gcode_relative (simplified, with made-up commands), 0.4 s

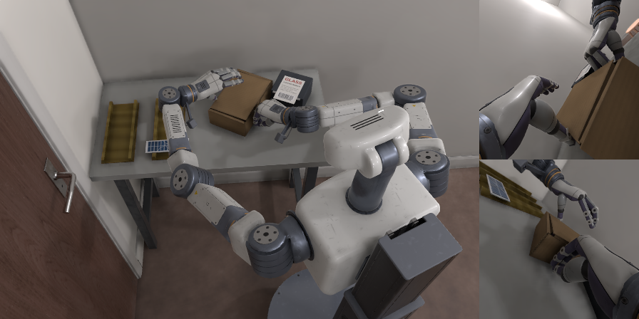R 585 -16 828, 37 17 -91, 84 37 41, 0, tips 16 43 124, 25 52 126, 6 49 125, -10 41 61, -21 40 55. L 715 38 898, 25 -69 -68, 19 72 -66, 96, tips 12 14 122, 21 -106 124, 4 -106 125, -13 -107 122, -28 -103 103. Base. Camera -284 435 2049, 52 -22 -83, -44 -90 -4

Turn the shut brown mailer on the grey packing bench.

T1 G91 G1 X-1.3 Y0.2 Z0.2 A-0.1 B-0.1 C3.0 S0.0
T1 M100 (middle) -1.0 1.5 -0.4
T2 G91 G1 X-10.8 Y4.8 Z1.2 A-1.4 B0.7 C1.0 S90.4
T2 M100 (thumb) 1.0 -1.1 0.1
